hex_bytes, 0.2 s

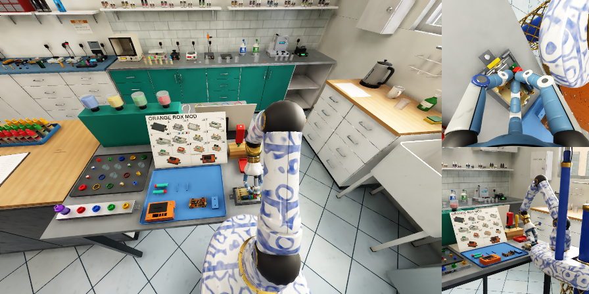R 160 668 329, 5 79 -61, -84 -30 -46, 6, tips 0 -13 146, 7 4 145, -11 7 146. Base. Camera 718, 0 73 68, 100 0 0

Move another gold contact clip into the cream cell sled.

800800800800800800EFC80080080081281480B800800800800800800
